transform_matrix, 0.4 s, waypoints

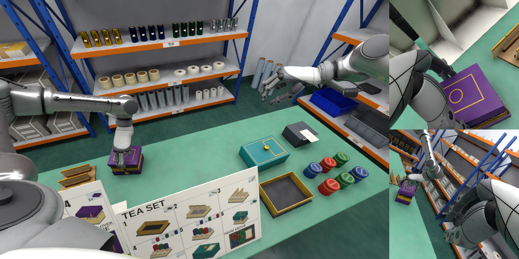R 647 -62 383, 0 42 -91, 0 91 42, 13, tips 16 36 134, 26 65 135, 7 65 136, -11 44 71. L 431 462 110, 4 15 -99, 92 38 10, 90, tips 10 1 134, 26 -105 136, 7 -106 135, -11 -46 60. Base. Head 19 46. Camera 132 28 708, 66 23 -72, 33 -95 0
right matrix: -1.000 0.005 -0.002 0.647 0.003 0.906 0.423 -0.062 0.004 0.423 -0.906 0.383; gripper: 0.013; thumb: 0.016 0.036 0.134; index: 0.026 0.065 0.135; middle: 0.007 0.065 0.136; ring: -0.011 0.044 0.071
left matrix: -0.386 0.921 0.045 0.431 0.915 0.376 0.149 0.462 0.121 0.098 -0.988 0.110; gripper: 0.090; thumb: 0.010 0.001 0.134; index: 0.026 -0.105 0.136; middle: 0.007 -0.106 0.135; ring: -0.011 -0.046 0.060
base: 0.000 0.000 0.000
head: 0.331 0.799

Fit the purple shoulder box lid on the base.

right matrix: -1.000 0.005 -0.002 0.647 0.003 0.905 0.425 -0.062 0.004 0.425 -0.905 0.383; ring: -0.011 0.044 0.072
left matrix: -0.425 0.905 -0.010 0.432 0.884 0.417 0.210 0.462 0.194 0.080 -0.978 0.105; gripper: 0.075; thumb: 0.007 -0.019 0.134; index: 0.025 -0.097 0.137; middle: 0.007 -0.095 0.135; ring: -0.011 -0.045 0.061
head: 0.330 0.799
